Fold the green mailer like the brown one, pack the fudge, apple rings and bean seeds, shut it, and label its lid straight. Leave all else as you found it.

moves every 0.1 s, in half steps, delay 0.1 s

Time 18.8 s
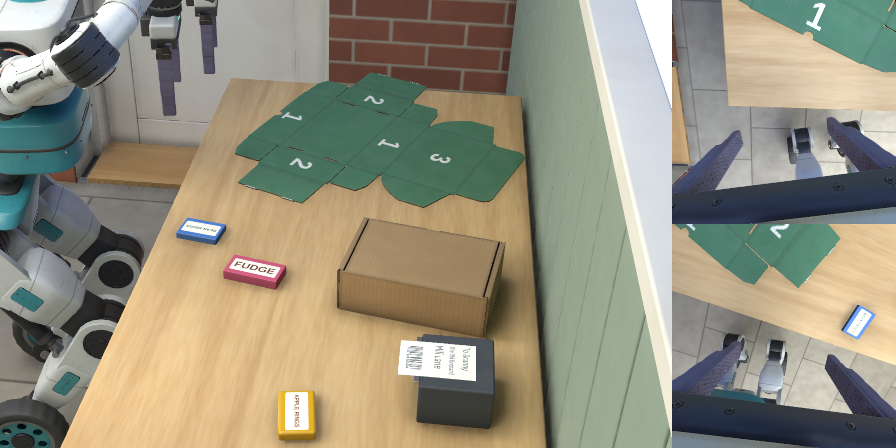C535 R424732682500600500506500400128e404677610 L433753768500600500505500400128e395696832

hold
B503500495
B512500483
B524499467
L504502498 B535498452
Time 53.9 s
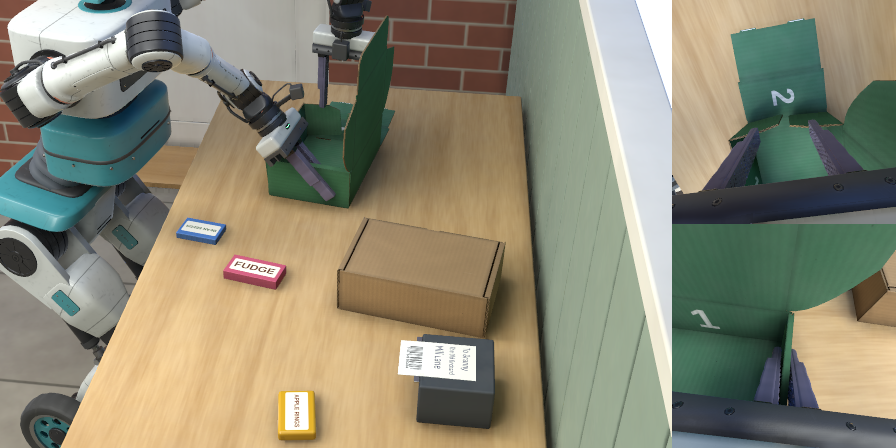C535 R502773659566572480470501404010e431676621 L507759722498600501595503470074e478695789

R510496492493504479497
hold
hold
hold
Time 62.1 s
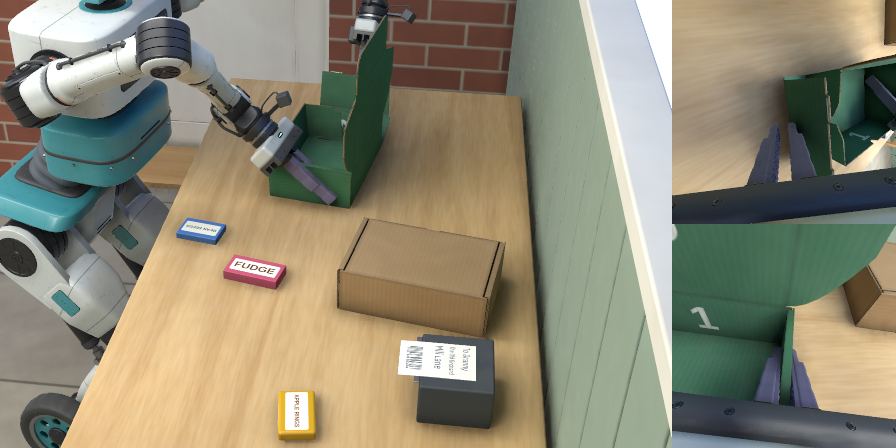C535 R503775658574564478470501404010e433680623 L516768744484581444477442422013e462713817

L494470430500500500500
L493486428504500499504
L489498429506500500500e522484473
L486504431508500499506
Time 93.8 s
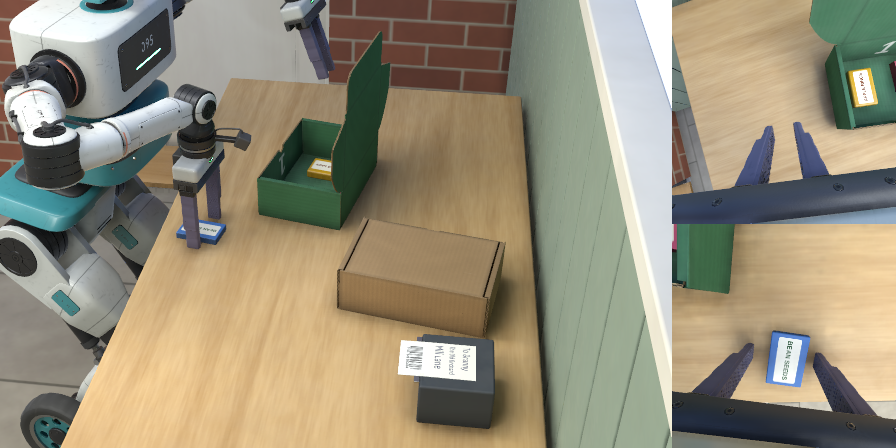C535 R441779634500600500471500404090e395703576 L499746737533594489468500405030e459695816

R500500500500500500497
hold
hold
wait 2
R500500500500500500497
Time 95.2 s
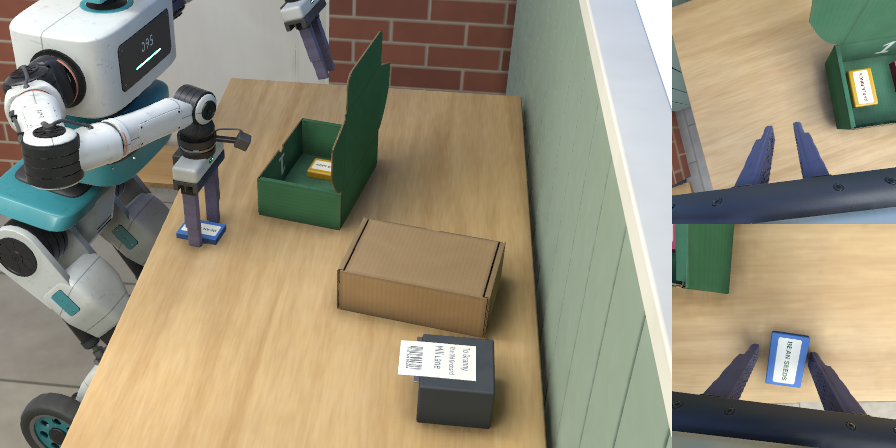C535 R441779634500600500471500404075e395703575 L499746737533594489468500405030e459695816

hold
R500500500500500500497
hold
R500500500500500500497
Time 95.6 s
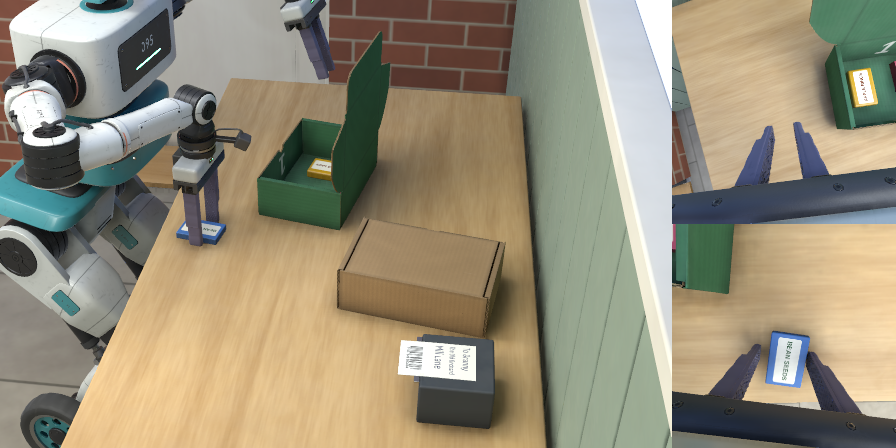C535 R441779634500600500471500404069e395703575 L499746737533594489468500405030e459695816

hold
R500500500500500500497
hold
R500500500500500500497
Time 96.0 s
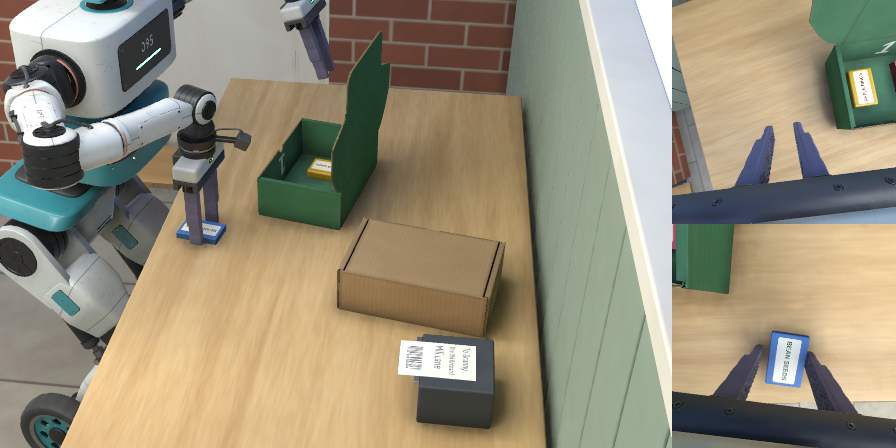C535 R441779634500600500471500404063e395703575 L499746737533594489468500405030e459695816

hold
R500500500500500500497
hold
R500500500500500500497
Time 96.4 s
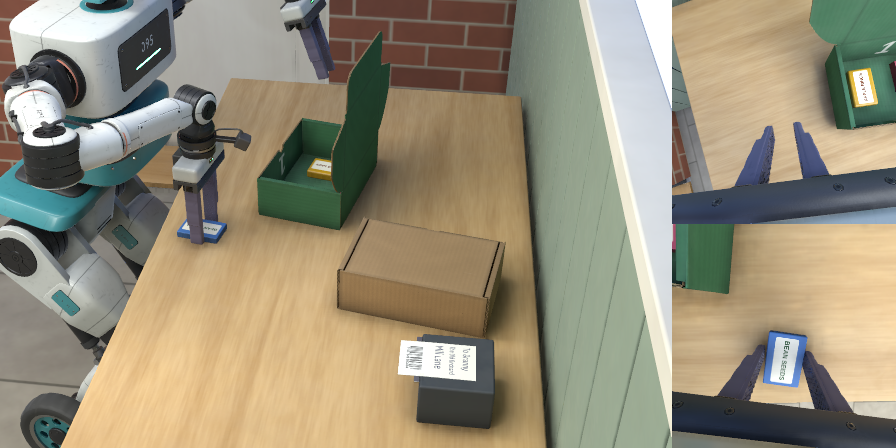C535 R441779634500600500471500404057e395703575 L499746737533594489468500405030e459695816

hold
R500500500500500500497
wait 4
R500454500e495474504
R500410500e489456504
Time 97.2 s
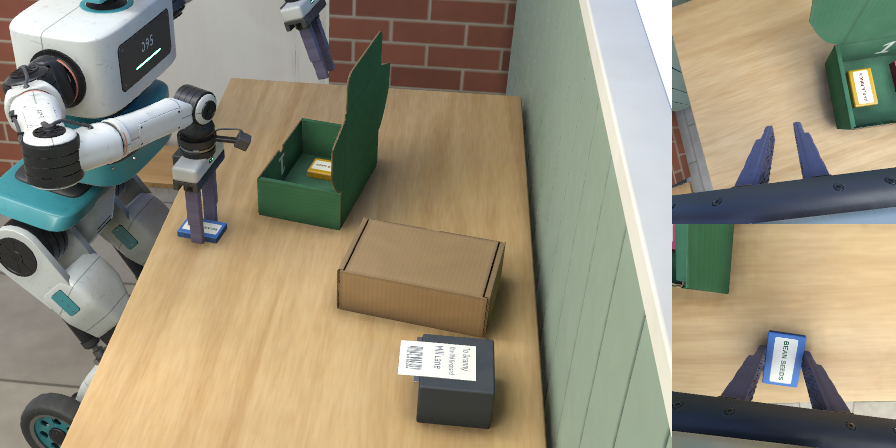C535 R441779634500600500471500404053e395703575 L499746737533594489468500405030e459695816

R498392501e488454507
R503396501
R524412513
R548432527
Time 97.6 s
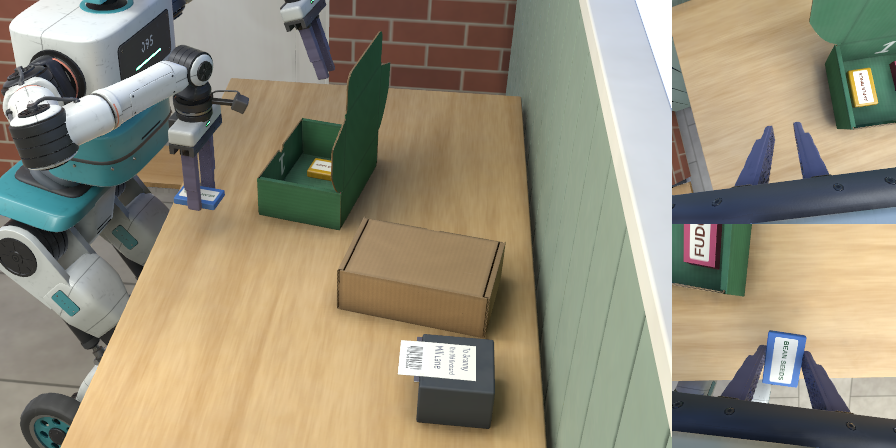C535 R441760634501600500471501404053e393694577 L499746737533594489468500405030e459695816

R572462540500502500500
R587486547e581476554
R592500549e581482558
R594502549499502498500
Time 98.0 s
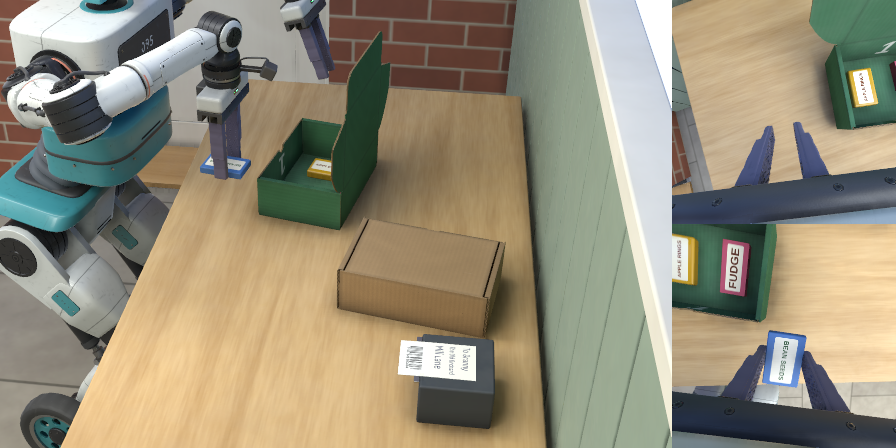C535 R456747642500600500470500404053e406687586 L499746737533594489468500405030e459695816

R594502549
R594502549
R594502549
R592508548499502498500
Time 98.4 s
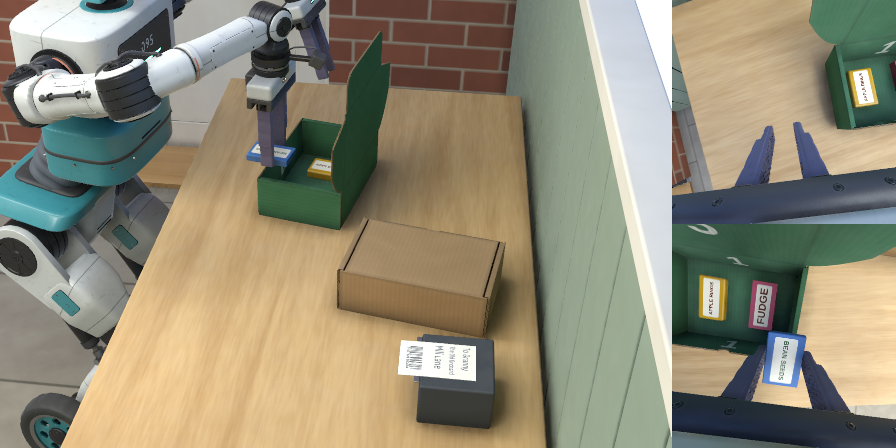C535 R476747653500600500470500405053e423686601 L499746737533594489468500405030e459695816

R576536539
R554568525
R528592511501500497500e519540510
R510598503e508540493
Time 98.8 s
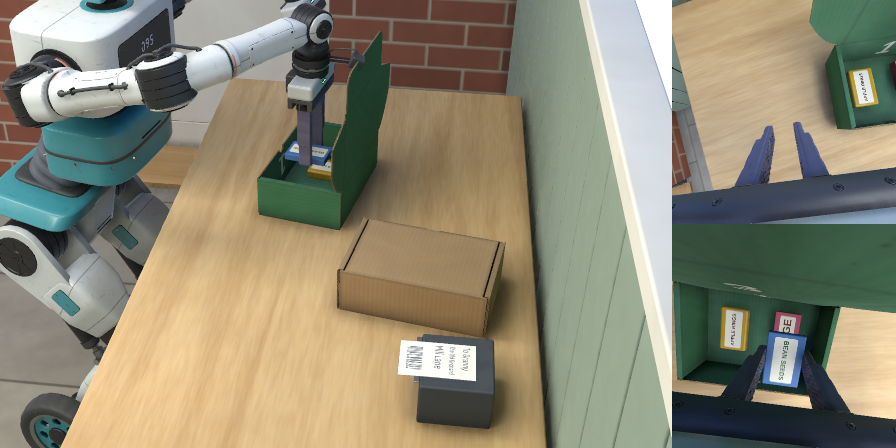C535 R492755662500600500469500405053e434691614 L499746737533594489468500405030e459695816

R502580499
R501552497499500498515
R499526498
hold
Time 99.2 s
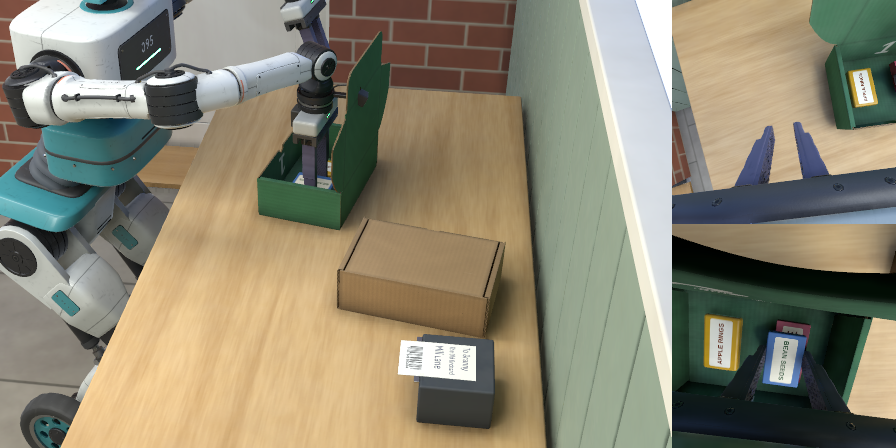C535 R494771662500600500469500405053e436698614 L499746737533594489468500405030e459695816

hold
hold
hold
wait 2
R500468500
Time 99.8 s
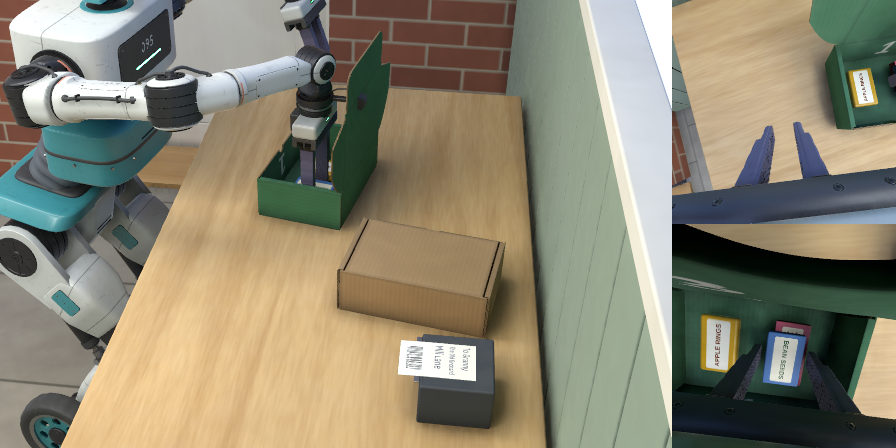C535 R493773662501600500469500405068e436699613 L499746737533594489468500405030e459695816

R500436500
R500422500
R500424500
R500424500
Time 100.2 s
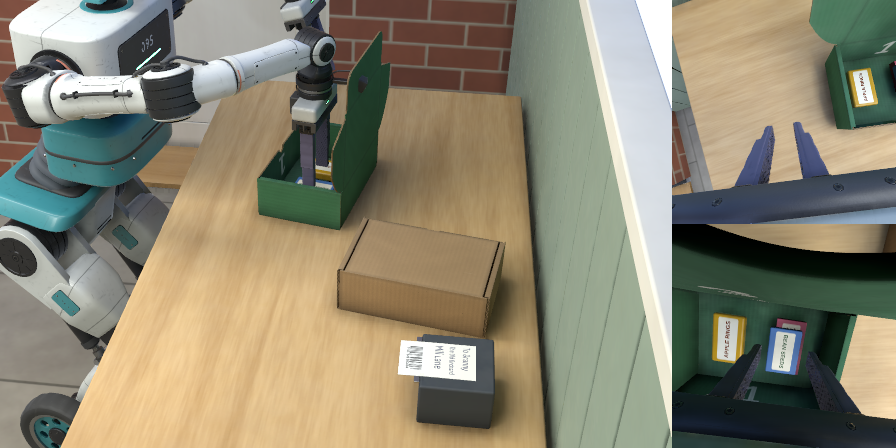C535 R494761662501600500469500405068e435694614 L499746737533594489468500405030e459695816

R498430501
R498458501
R500486500
hold
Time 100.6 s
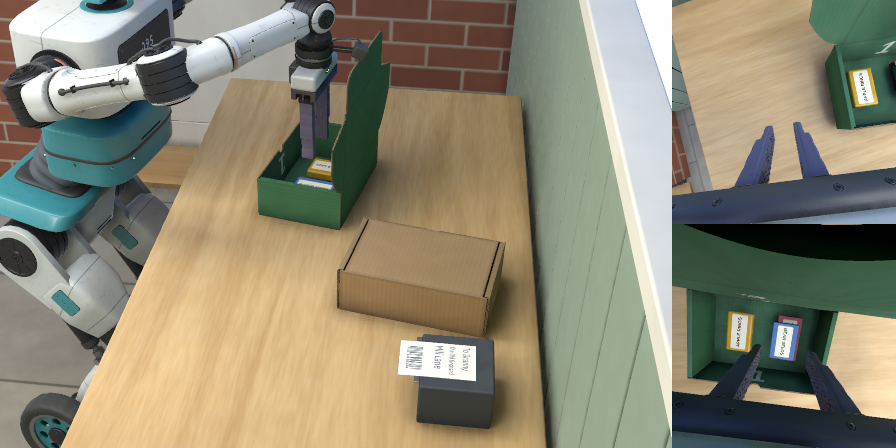C535 R493748662501600500469500405068e434688616 L499746737533594489468500405030e459695816

hold
B500500499
B499500489
B500500473
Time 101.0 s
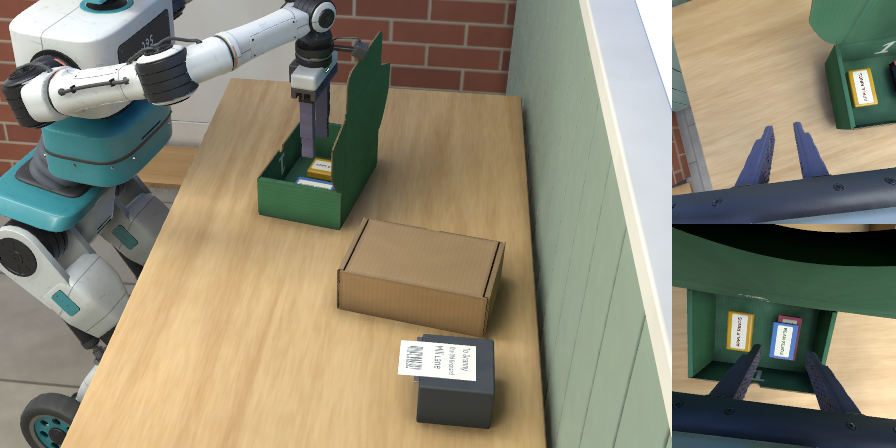C535 R493747662501600500468500405068e434688616 L499746736533594489468500405030e459695816

B500500460
R500500496 L501500497 B500500458
R499500498 B500500469
B499500487
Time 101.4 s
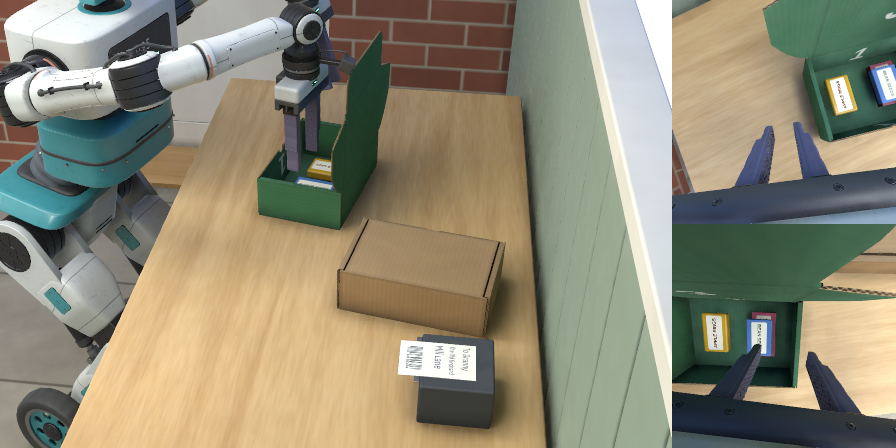C535 R487747648501600500458500409068e424688611 L501746722531594485457500410030e470695807

R502500504 L499500503 B490500499
L499500503 B474500502
R496498502500500500500 B459500501
B450500501
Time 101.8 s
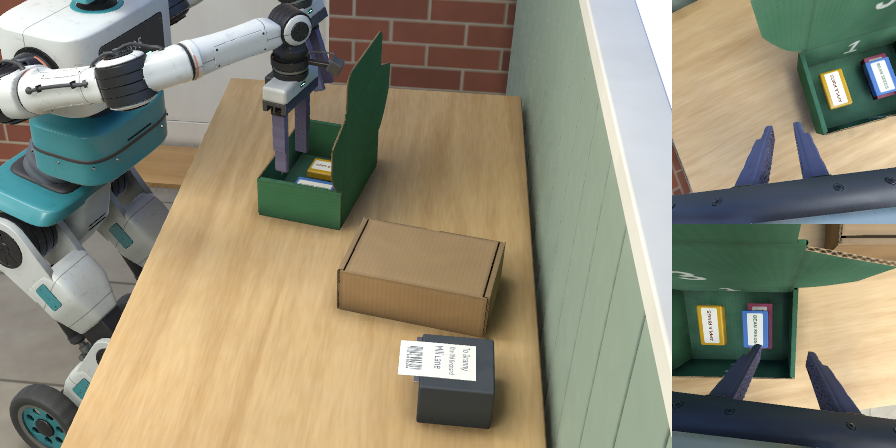C535 R480748651500600500457500410068e417688612 L495746724531594485456500410030e467695807

B449500501
B454500500
B465500500
R502500499 B481500500
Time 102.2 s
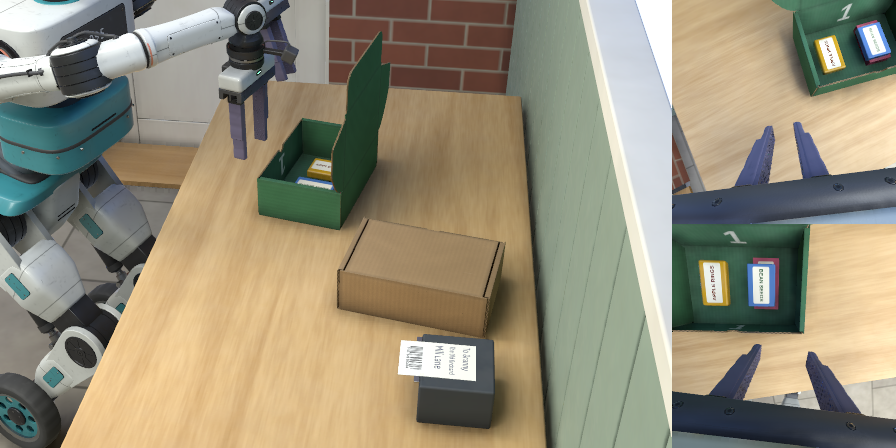C535 R461747661501600500457500410068e398688621 L475746734532594485457500410030e448695817

B495500505
B502500519
B502500536
R500500504 L500500504 B501500545
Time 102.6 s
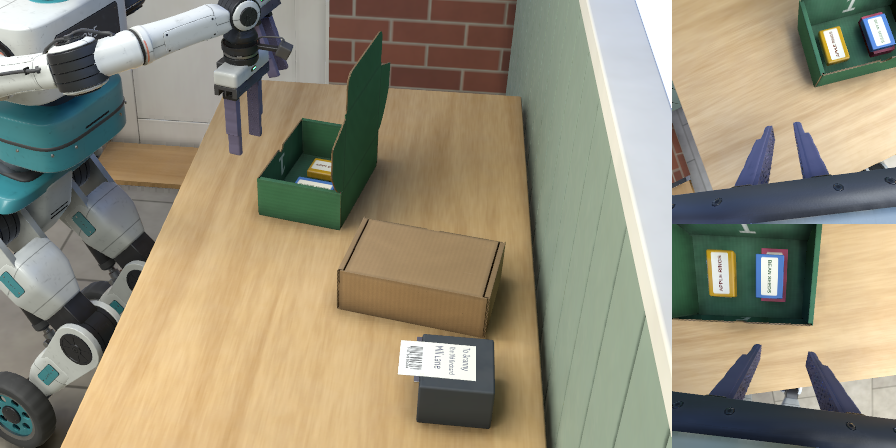C535 R460748664501600500459500409068e396688625 L473746738532594486459500409030e441695822

B500500541
L500500500 B499500527
hold
R499500496 L499500496
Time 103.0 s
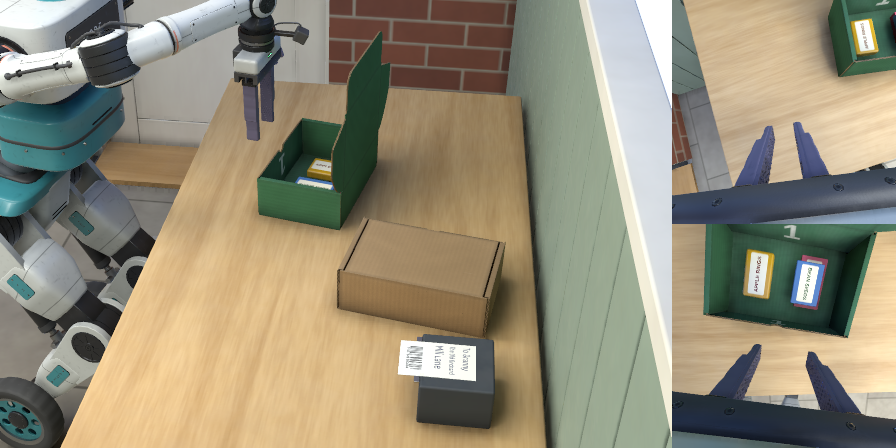C535 R466748679500600500470500404068e408688631 L470746753533594490470500405030e429695832

hold
hold
hold
R516492473497494486503 L533490472495508491511
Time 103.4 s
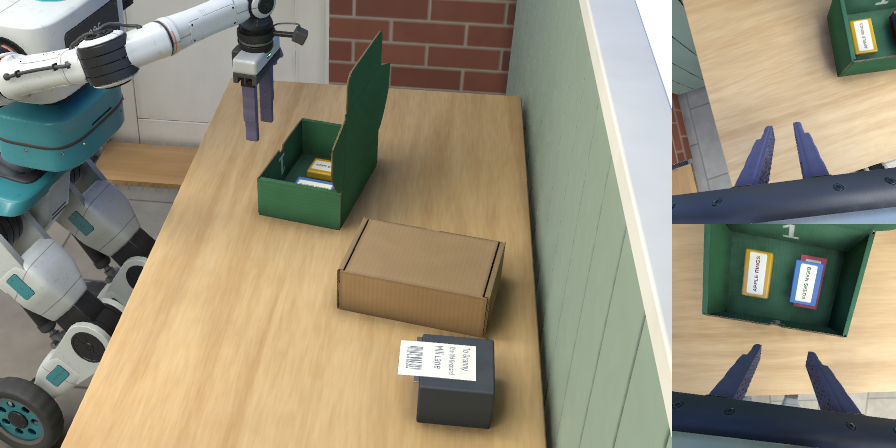C535 R466748678501600500470500405068e407688631 L470746753533594490470500405030e429695832

R535484448497490472507 L566482441490514482521
R540480438496488465500 L577478429488516479500
R539480440496486465510 L577476429488516477531
R539478442497486467500 L578474431488518477500e524494471
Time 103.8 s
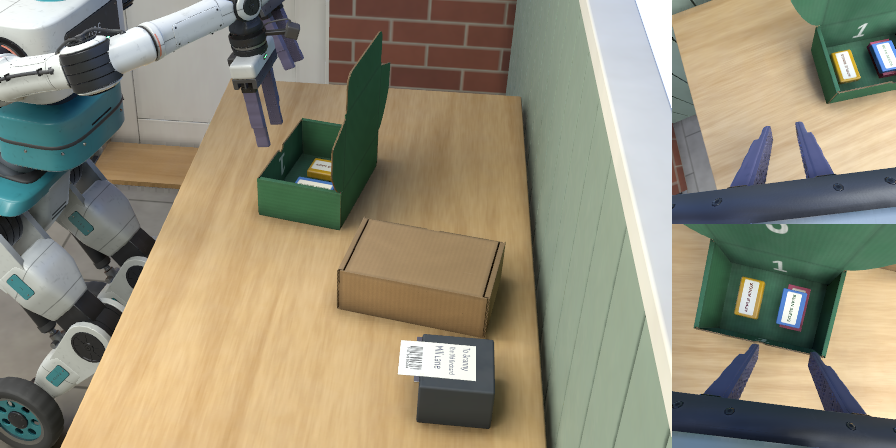C535 R473744667521598498478503403078e402687622 L483743741543588480460498408047e433694827

R539478442495488468503 L578474431488518477514e521492469
R539480442495488466500 L577476429488516477500
R537478443496488465504 L577476429486516477510
R537478443497488467500 L577474429486518477500
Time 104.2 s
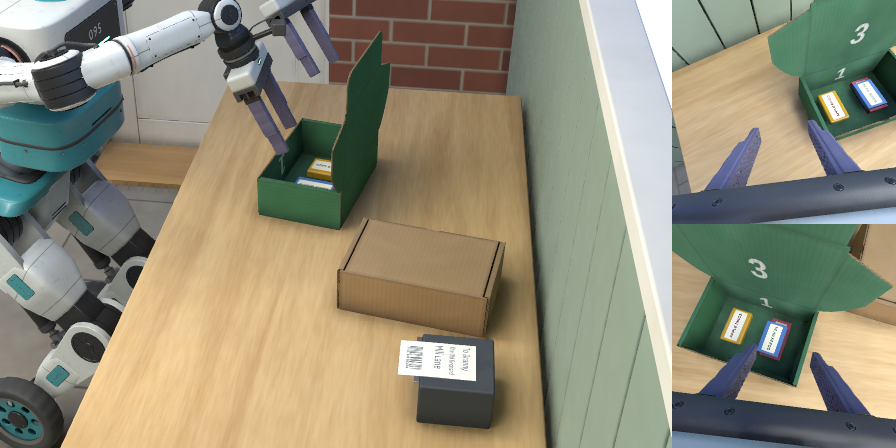C535 R481740654545589499489504401085e393688611 L500737725553578466449498414080e439693820

R537478443495488468503 L576474431488518477511
R537478443495488466500 L576474431488516477500
R537476443496488465504 L571476435488516479500e522508465
R537474443497486467500 L543484460491510486500e512502479
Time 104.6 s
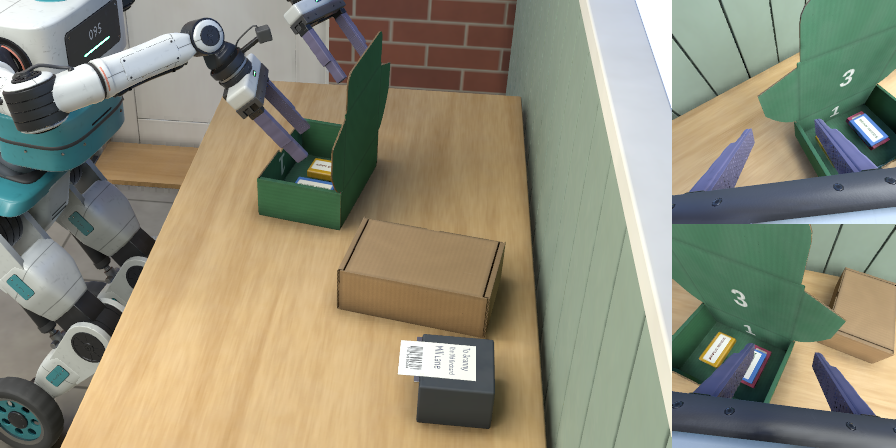C535 R488735643564577501498503400088e384693601 L514733712558567454439499421092e445695811

R532476447496488470500 L514494487
R521484468497494480500 L502498499
L500498500499500498500
hold
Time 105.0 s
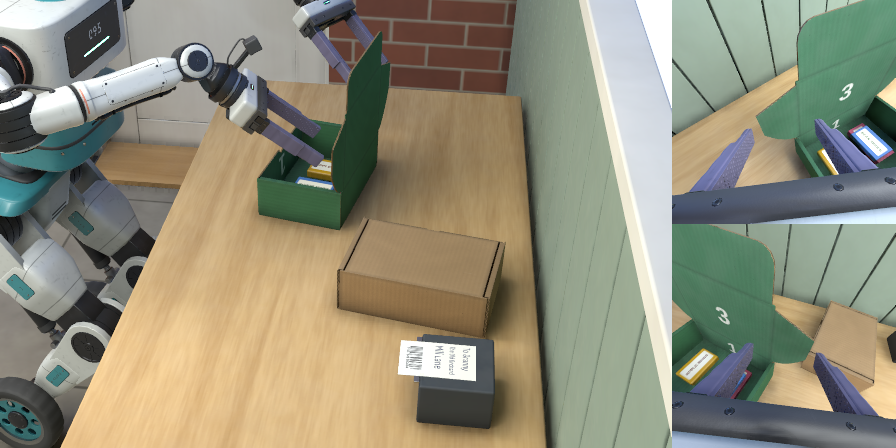C535 R495731633578562505506500400092e377698594 L520731707560562449435500424092e446695809

R500500500
R499500498500500500500 L500500500
hold
hold
L502500499
